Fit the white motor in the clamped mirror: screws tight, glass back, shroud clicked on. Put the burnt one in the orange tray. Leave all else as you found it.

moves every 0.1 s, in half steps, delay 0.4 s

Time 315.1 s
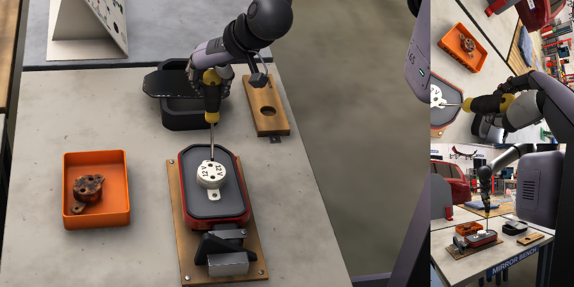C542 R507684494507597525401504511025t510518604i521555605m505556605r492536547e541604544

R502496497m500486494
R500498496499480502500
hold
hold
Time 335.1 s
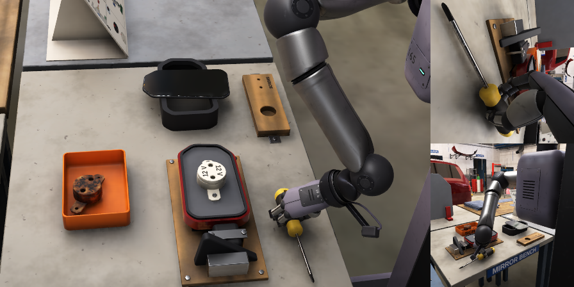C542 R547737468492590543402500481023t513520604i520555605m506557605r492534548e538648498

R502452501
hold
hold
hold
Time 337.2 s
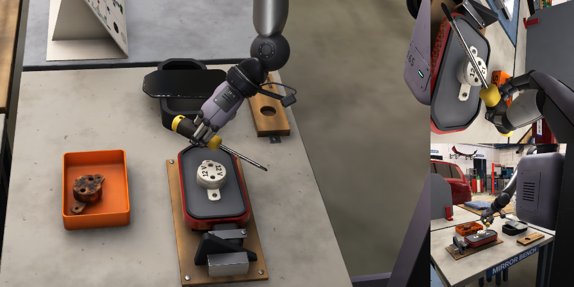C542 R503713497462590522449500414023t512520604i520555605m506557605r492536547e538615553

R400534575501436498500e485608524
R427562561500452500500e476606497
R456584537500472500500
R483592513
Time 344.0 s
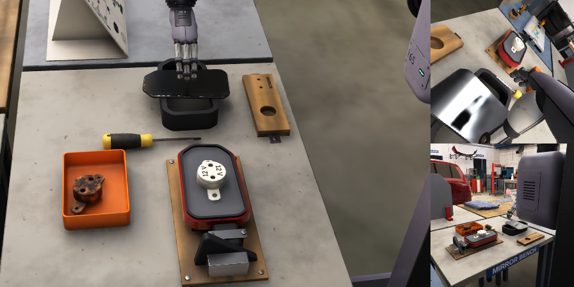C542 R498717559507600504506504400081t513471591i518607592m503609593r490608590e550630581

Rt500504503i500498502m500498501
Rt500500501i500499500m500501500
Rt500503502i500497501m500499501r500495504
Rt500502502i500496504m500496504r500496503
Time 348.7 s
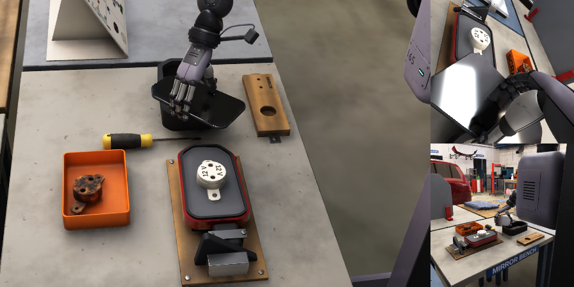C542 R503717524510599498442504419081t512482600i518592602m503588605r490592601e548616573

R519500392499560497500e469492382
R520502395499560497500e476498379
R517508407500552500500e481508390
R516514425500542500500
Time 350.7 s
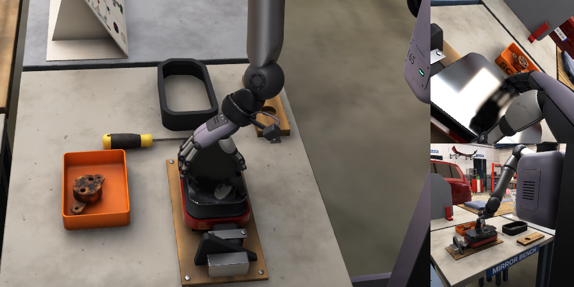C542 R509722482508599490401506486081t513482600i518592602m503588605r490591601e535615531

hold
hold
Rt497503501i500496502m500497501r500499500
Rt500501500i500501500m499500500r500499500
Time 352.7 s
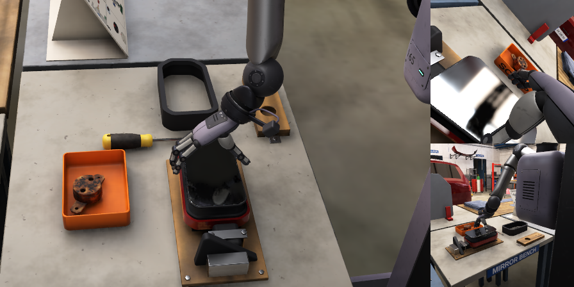C542 R509719483508599489401506486081t513474594i518604595m503604596r490605593e536612533

hold
hold
R503498499
Rt500501502i500499502m500500501r500498500
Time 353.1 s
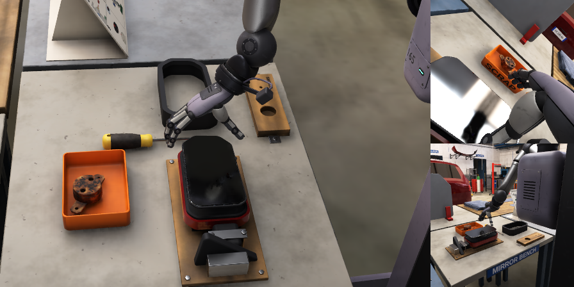C542 R506713491508598482401505485081t513474594i518604595m503604596r490605593e539608545

Rt500506504i501494505m501496503r499483504
Rt501510507i502489508m501490507r500446497
Rt502512507i502487508m502487508r502435475
Rt501510505m501489506r503451460
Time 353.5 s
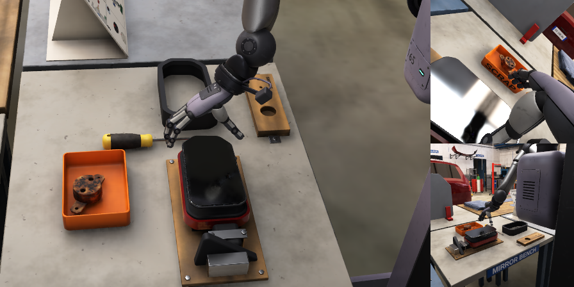C542 R506713491508598482401505486081t513474594i518604595m503604596r490605593e539608545

Rt499506502r502480468
Rt499503501
Rr500499495
Rr500500496
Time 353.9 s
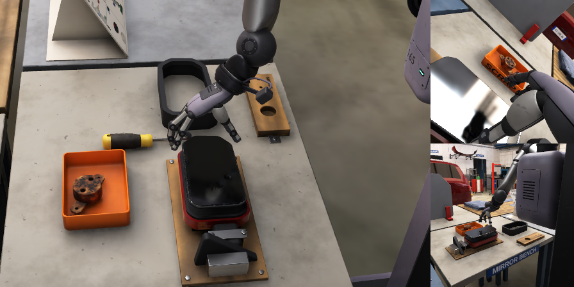C542 R506713491508598482401506486081t513483601i519595602m504596602r489554590e539608545

hold
hold
R486500538494500501500t500505501i500492501m500494500
R471502578490500501500t500512501i500485501m500487500
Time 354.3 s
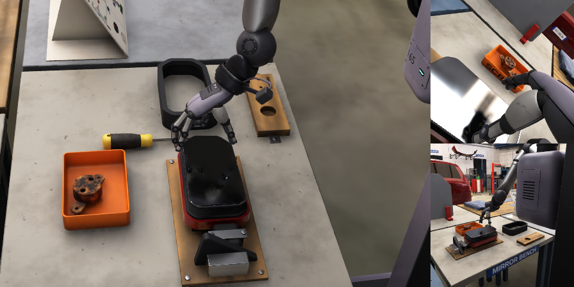C542 R506713491508598482401505486081t513489603i520590604m505590605r491534558e539608544

R459504613486500501500t500513501i500486500m500487500
R457504624484500499500t500513500i500488500m500488500
R460504623484500499500t500512500i500488500m500488500
R459504620484500499500t500513500i500487500m500488500
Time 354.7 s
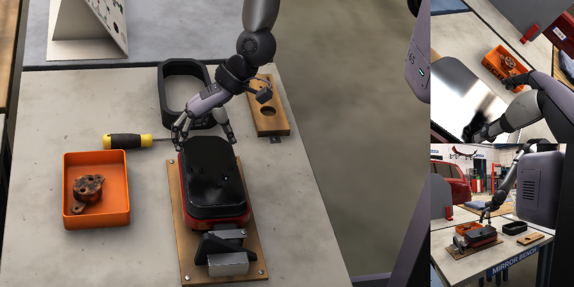C542 R506713492508598482401505486081t513490603i520587605m505588605r491534555e539608546

R459506620486500501500t500512500i500495500m500489500
R458506622485500502500t500504500i500496500m500495500
R458506622485500502500t500503500i500498500m500496500
R458504622484500499500t500500499i500499500m500499500
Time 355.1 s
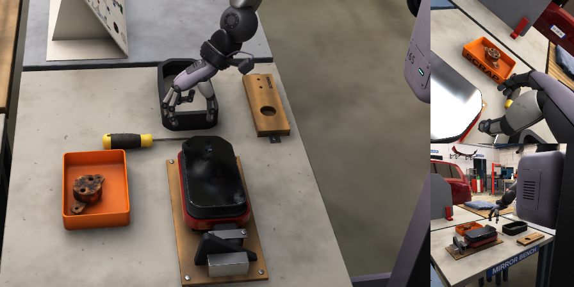C542 R498714511508596473401504485052t513506604i520569605m505572605r491534555e545613566

R458504622484500499500t500506499i500497499m500497499r500500499
R460506619486502501500t500501500i500499500m500499500r500499500
R465516603487502502500t500506500i500497500m500497500r500500499e511550523
R472522579490502501500t500501500i500500501m501500500r500500501e502548513
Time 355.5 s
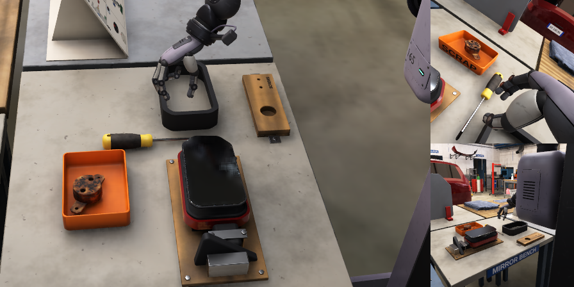C542 R491715532507593464401502485034t513515605i520562605m505562605r491534555e553620581

R482520548t500499500i500501500m500501500e497536505
Re497516501
hold
R501498498
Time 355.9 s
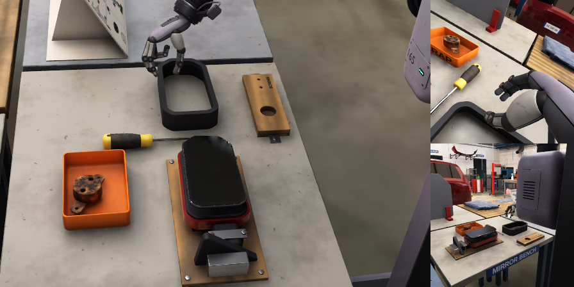C542 R485716551507589456401500485028t513519604i520560605m505560605r491534555e558628588

hold
hold
R501520498t500502500
R504542498t500508499i500496499m500497499r500500498
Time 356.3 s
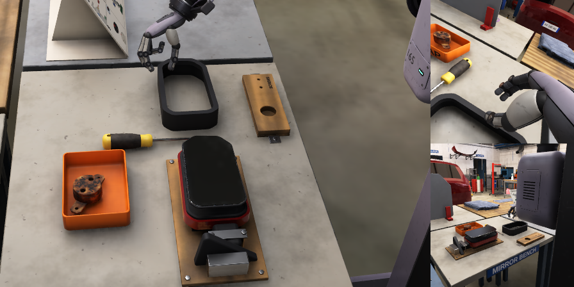C542 R482719558507588453401500485030t513518604i520561605m505561605r491534556e558632588

R504558498t500502500i500499500m500499500r500500499
R504558498t501509498i500495499m500495499r500500498
R501550498t500496501i500501501m500501501r500500501
R501542498
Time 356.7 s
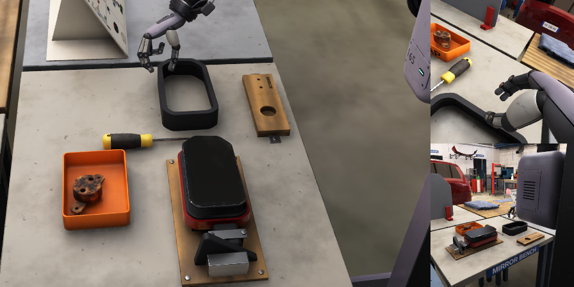C542 R482720558507588453401500485029t513519604i520561605m505561605r491534556e557632588

R501526498
hold
R501502498
Rt500505500i500495500m500496500
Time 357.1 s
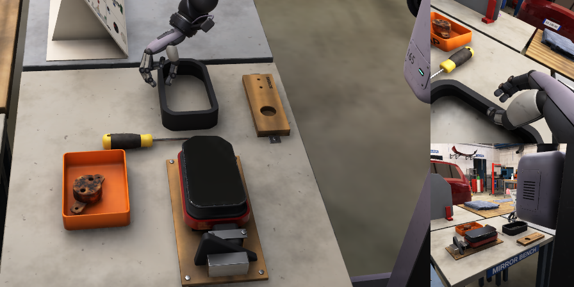C542 R483730557507588453401500485022t513523604i520558605m505558605r491534555e556640587

Rt500506500i500494500m500495500
Ri500494500m500495500
Rt500505500i500494500m500495500
Rt500504500i500494500m500495500
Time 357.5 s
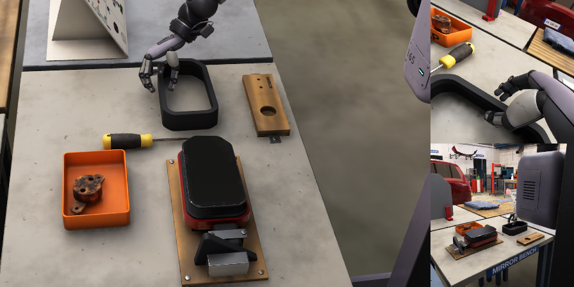C542 R483732557507588453401500485028t513519605i520559606m505560605r491534555e555643587

Rt500504500i500494500m500495500
Rt500505500i500494500m500495500
Rt500503500i500497500m500495500
Rt500500499i500499499m500495500
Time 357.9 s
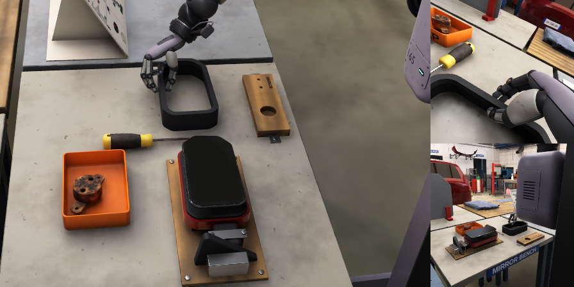C542 R483732557507588453401500485014t513526605i520552606m505553605r491534555e555643587

Rt500503499i500496499m500499500
Rt500512497i499493498m500497498r500500499
Rt501519494i498490497m500494496r500500497
Rt502523491i497488495m500491495
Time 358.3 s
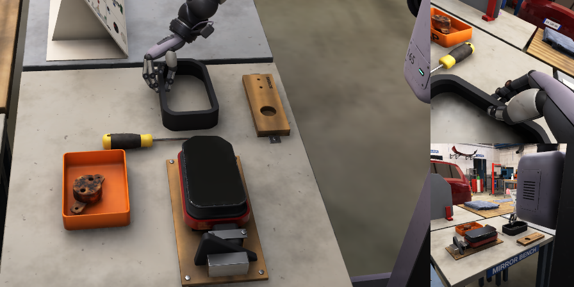C542 R483732557507588453401500485008t513528605i520548606m505548606r491534555e555643587

hold
Ri497487495r500500498
Rr500500498
Rr500500498
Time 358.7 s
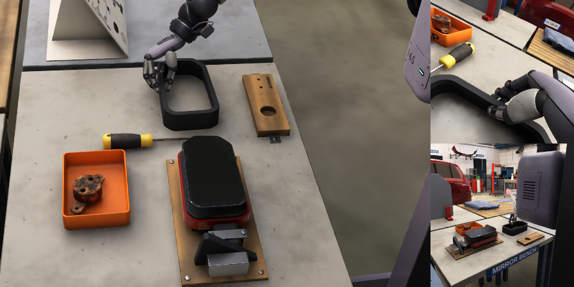C542 R483732557507588453401500485006t513529605i521547606m505547605r491534554e555643587

hold
Rr500501498
R501490498
R501476498500498500500
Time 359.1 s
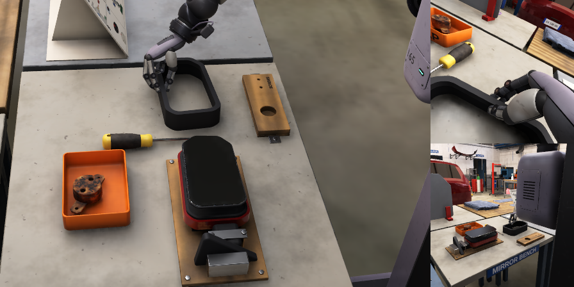C542 R483732557507588453401500485005t513529605i522546606m506547605r491534551e555643587

R501452498t503522491r500501498
R501422498
R501400498
R503388499
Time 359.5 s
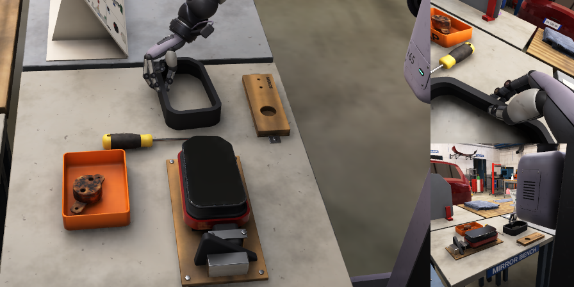C542 R483732557507588453401500485005t513529605i522546606m506547605r491535549e555642587

R503404499t506522491m498489494
R503440499
hold
R501492498m499490495
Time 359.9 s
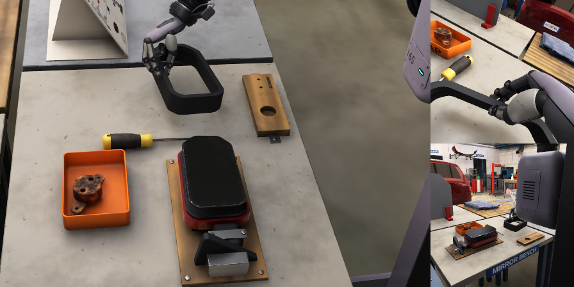C542 R482719557507588453401500485005t511529605i522545606m506548605r491536547e557635588

hold
hold
R507494458501502498500
R514490420500504496500
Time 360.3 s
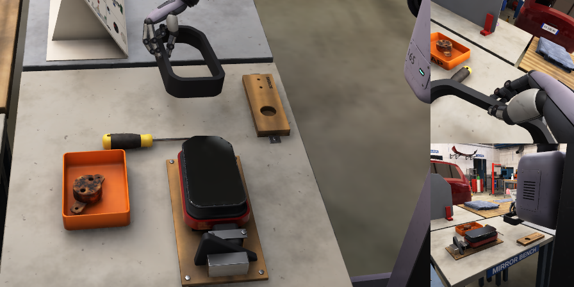C542 R483710558507588453401500485005t512529605i522545606m505547605r491536547e560626588

R521486389500506496500
R524486381500506496500
R524488381500506496500t507523491m501491496
R524492381499506494500
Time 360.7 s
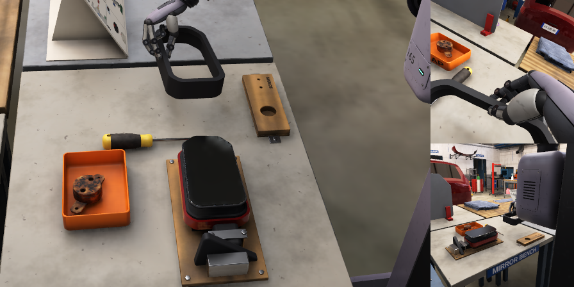C542 R483710555507588453401500485005t512529605i522545606m504547605r491536547e560625588

R524496381499506494500
R524500381499506494500
R522500380499506494500
R524500381499506494500i495488495
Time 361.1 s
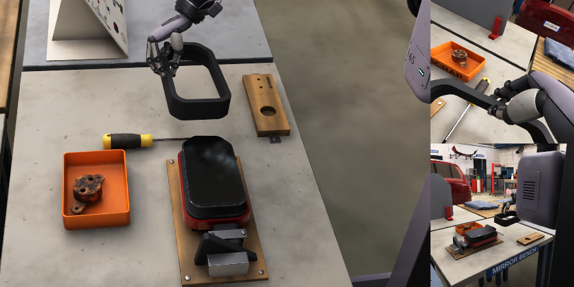C542 R486708535508588453401503489005t513528605i522545606m505547605r491536547e556620583

R525500379499506494500
R525500379500506496500
R525502379500506496500e458496423
R523502383500506496500e460500419
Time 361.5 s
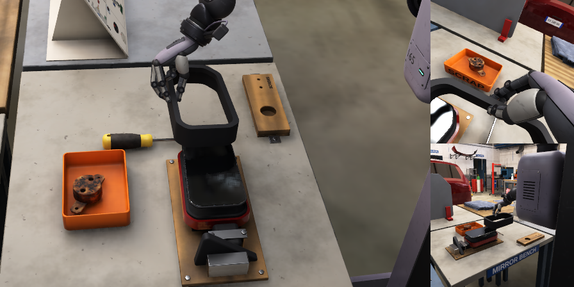C542 R490708515509587452400506492005t513528605i522545606m506547605r491536547e550617575

R520508399499504494500
R515514422
R509512454499502497500
R506506478
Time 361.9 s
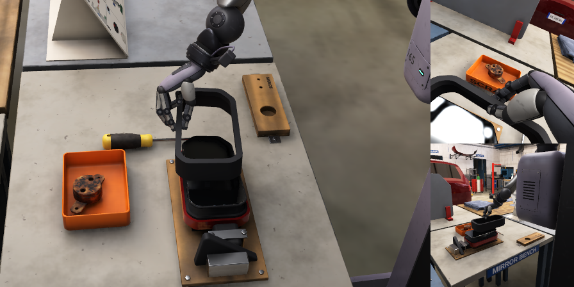C542 R493708495510587452400509496005t514529605i520546606m506546605r491536547e542615563

R504500493
hold
hold
hold
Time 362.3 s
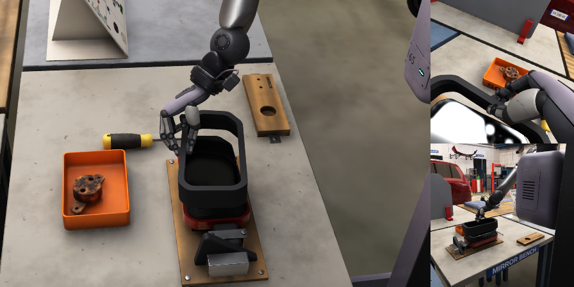C542 R495710483511587452401511498005t515528605i520546606m506546605r491536547e537617553

R500498500499496502500
R500500500498490503500t503523491m498493497
R500500500494486506500
R500500500494484506500
R500498500494484506500
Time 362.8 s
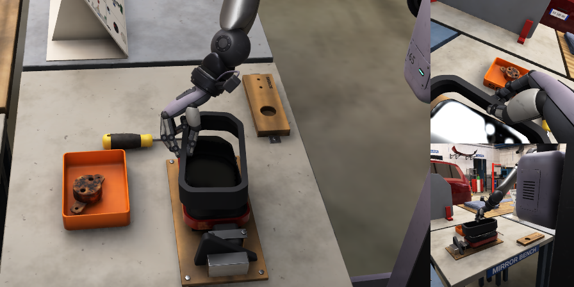C542 R496710483511587452401511498005t515528605i520546606m506546605r491536547e537617552

R501498498494484506500
R501498498
hold
hold
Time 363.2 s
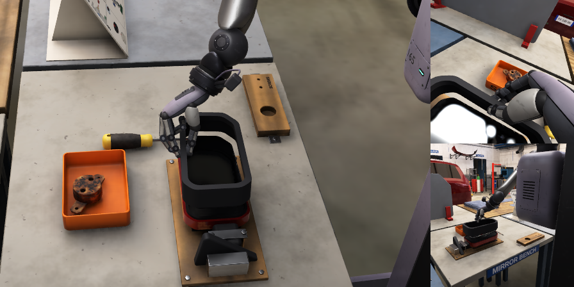C542 R495711483512586450401508490005t513529605i520546606m504547605r491536547e537619555

hold
R502504497503502499500
R502510497504506498500
R502518497505506496500
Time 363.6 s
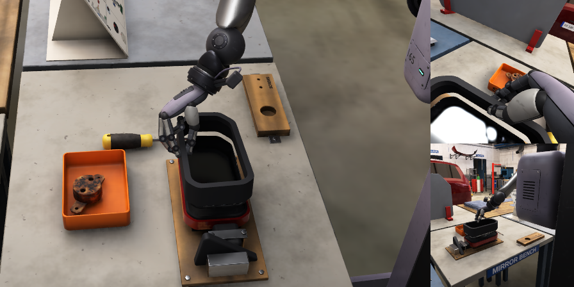C542 R495711483513585449401506484005t513529605i519546606m504547605r491536547e537622558

R499524497503504495500
R498526496501502494500
R497526498501500494500
R499518497
hold
